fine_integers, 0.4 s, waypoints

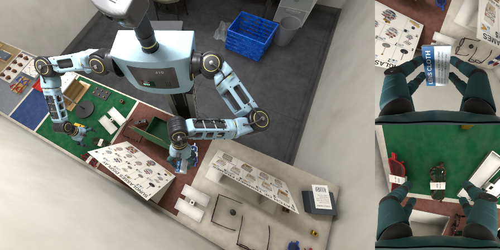R 325 -527 105, 0 0 -100, -99 16 0, 92, tips 19 -54 131, 19 54 131, -19 54 131, -19 -54 131. L 437 145 365, 37 0 -93, 0 100 0, 44, tips 19 29 131, 19 -32 131, -19 -31 131, -19 30 131. Base. Camera 531 263 1112, -33 -15 -93, -14 98 -11
32456,-52710,10543,-20388,23885,86,9151,1857,-5403,13142,1857,5368,13134,-1857,5368,13134,-1857,-5361,13136,43672,14455,36475,11,27595,2,4444,1856,2863,13101,1857,-3201,13101,-1857,-3091,13106,-1857,2985,13092,0,0,0

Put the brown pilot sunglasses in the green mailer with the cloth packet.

32209,-52616,3768,-20465,23781,1,7851,1857,-4690,13139,1857,4698,13130,-1857,4697,13130,-1857,-4691,13132,43670,14464,36483,9,27594,-8,2954,1856,2021,12927,1857,-1861,12821,-1857,-1707,12833,-1857,1783,12831,-3,9,-1
